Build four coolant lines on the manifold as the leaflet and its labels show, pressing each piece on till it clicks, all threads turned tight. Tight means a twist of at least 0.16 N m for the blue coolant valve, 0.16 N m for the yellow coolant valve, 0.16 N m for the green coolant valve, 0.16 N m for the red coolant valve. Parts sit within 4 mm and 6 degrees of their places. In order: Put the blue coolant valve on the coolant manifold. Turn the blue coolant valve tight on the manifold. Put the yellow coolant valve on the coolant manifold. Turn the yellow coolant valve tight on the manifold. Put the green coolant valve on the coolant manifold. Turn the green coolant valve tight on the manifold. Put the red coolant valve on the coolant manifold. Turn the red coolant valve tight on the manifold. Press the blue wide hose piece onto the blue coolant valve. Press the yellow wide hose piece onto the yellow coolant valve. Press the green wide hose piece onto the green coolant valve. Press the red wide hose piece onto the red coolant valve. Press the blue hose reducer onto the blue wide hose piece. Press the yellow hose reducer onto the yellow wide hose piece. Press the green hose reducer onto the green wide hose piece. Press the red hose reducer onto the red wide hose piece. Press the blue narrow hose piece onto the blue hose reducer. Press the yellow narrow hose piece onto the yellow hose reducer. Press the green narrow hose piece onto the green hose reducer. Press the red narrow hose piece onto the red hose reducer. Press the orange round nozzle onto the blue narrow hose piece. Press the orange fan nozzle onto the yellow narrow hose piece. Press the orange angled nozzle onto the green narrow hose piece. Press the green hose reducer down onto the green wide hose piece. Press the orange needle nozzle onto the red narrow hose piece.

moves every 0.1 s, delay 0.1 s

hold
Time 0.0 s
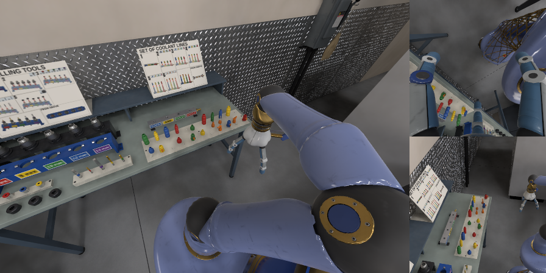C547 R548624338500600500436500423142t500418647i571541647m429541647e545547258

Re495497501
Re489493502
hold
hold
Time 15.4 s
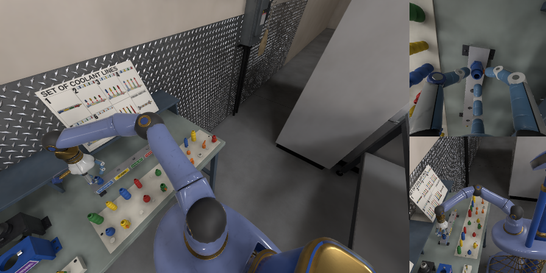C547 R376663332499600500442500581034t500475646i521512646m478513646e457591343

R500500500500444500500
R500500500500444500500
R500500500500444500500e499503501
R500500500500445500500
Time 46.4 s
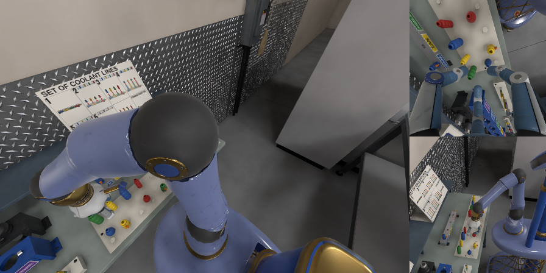C547 R417639291486598511499511401042t500471647i525514647m475515647e495534278

R504516500502471492500e484502500
R504518498501470491500e483503502
R504515498499474493500e486503504
R503512498498478495500e489502505
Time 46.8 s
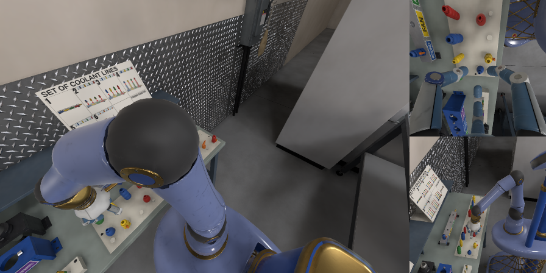C547 R419645291492599510537512408042t500471647i525514647m475515647e489535278

R503511497497480495500e490502506
R503511497497482496500e491503507
R503509498497484497500e493502507
R502507498497487498500e494501507
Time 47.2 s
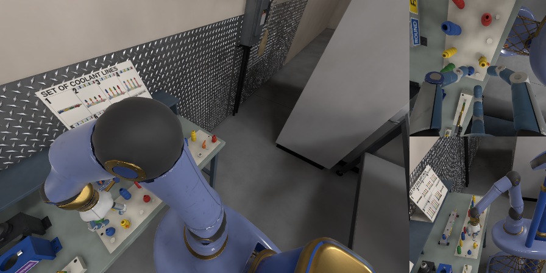C547 R420650290497600505563506422042t500471647i525514647m475515647e485536280

R502505497497489498500e495501506
R501504498498491499500e497501505
R501503499498493499500e498501504
hold
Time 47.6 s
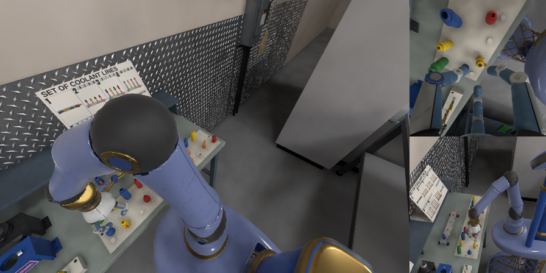C547 R421653289499600501575501434042t500471647i525514647m475515647e483537282

R500500499499498500500
hold
R500500500500500500500
hold
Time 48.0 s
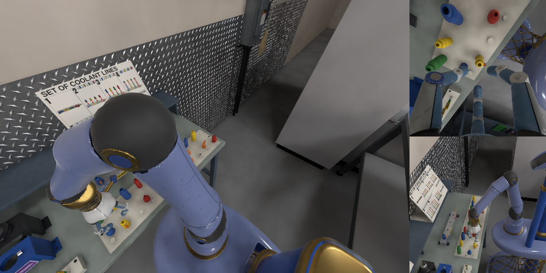C547 R421653288500600500578500437042t500471647i525514647m475515647e482537283

hold
R502503499500505500500
R503507496500512500500
R503517496500513500500
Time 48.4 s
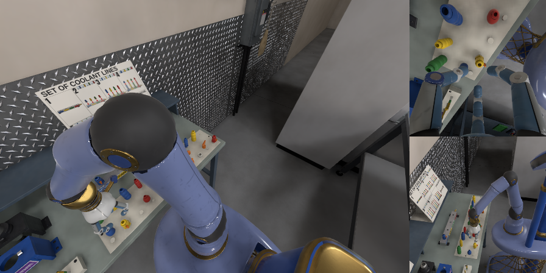C547 R421654288500600500576500435042t500471647i525514647m475515647e482537283

R502528497500508500500t500501500i499500500
R501535499m501499500
R500536499t500508497i490495496m510494496
R500529500t500503500i498499500m502498500
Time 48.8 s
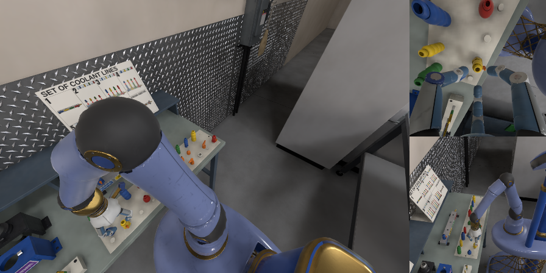C547 R422664287501600500568500426041t500472647i525514647m475515647e475539284

R500519500t500504501i497498501m503498501
R501511500t500502501i499499502m501499502
Rt500504500i497498500m503498500
Rt500505500i495497500m505497500
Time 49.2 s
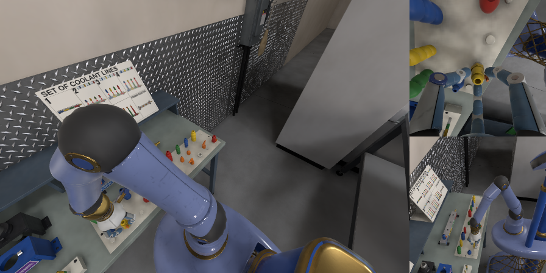C547 R422673287500600500568500426030t500477647i520512647m480512647e467543286

Rt500511496i487493494m513493494
Rt500502500i498499500m502499500
Rt500505498i493496497m506497497
Rt500510495i487492493m512493494
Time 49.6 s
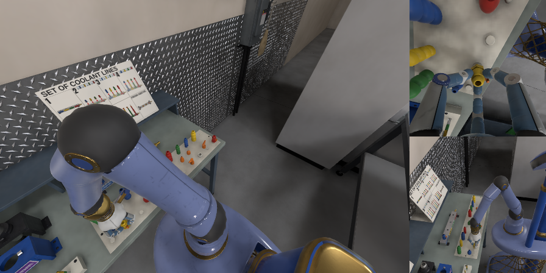C547 R422674287500600500568500426021t500482646i516509646m484509646e467543286

Rt500509496i489493494m510494495
Rt500507497i491495495m508495496
R500495500t500506498i492495496
R500488500m507496496
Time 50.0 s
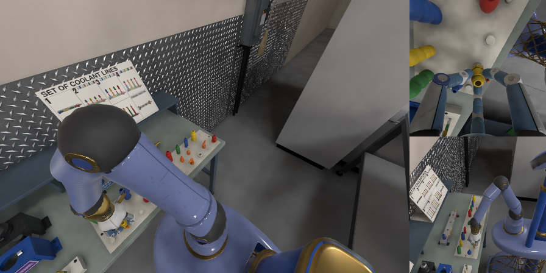C547 R422674287500600500568500426020t500482646i516509646m485509646e467543286

R500476500
R500463501m507496497
R496455510
R489452523t500508496i490494495m508495496
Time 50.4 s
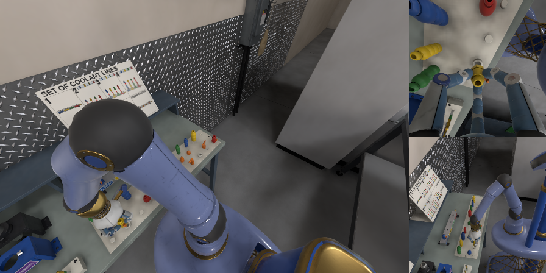C547 R422664287500600500568500426020t500482646i516509646m485509646e475539285

R481461537m510494495
R476473548i489494495
R473485554t500508496i489493494
R472492557t500509496i488493494m511493495
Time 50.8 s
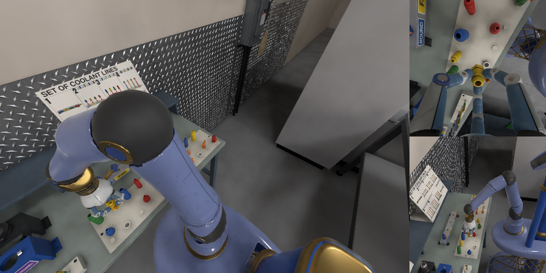C547 R415648300500600500568500426020t500482646i516509646m485509646e480538287

R471496558t500510496i487492493m512493494
R471499558
R471500557
R471501557e471524527
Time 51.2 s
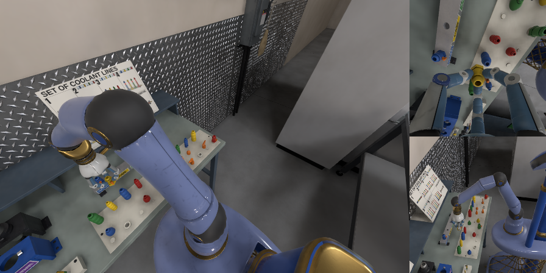C547 R403646324501600499568499426020t500482646i516509646m485509646e469544297

R474505552e472526525
R477512546t500509496i488493494m510494495
R484517532
R491519517t500508496i489493494m509494495
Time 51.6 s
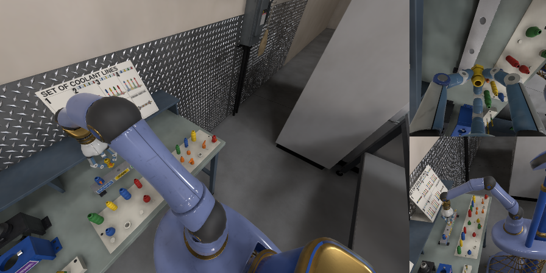C547 R392648345501600499568499427020t500482646i516509646m485509646e458555308

R497514505
Rt500507497i491494495m508495496
R500501500t500506497i492496496m506496497
Rt500507497i492495496m507496497
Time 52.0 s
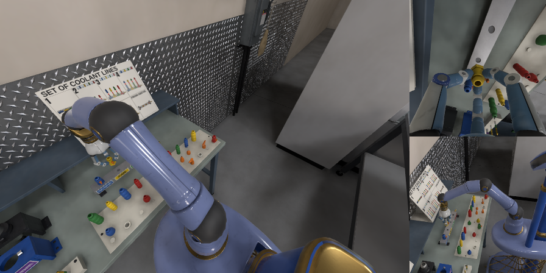C547 R390654349500600500568500426020t500482646i516509646m485508646e455559312

Ri491495496
Rm508495496
hold
hold
R501507500499501500500
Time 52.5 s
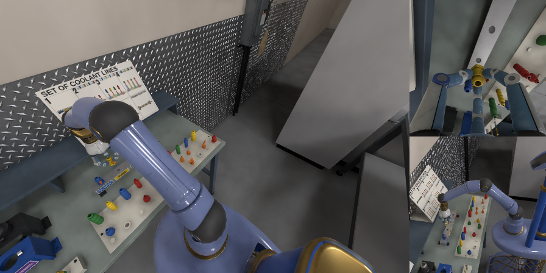C547 R390654350500600500568500426020t500482646i516509646m485509646e455559312

R501515500499503500500
R501525500499503500500
R500529499499503500500
R501526499
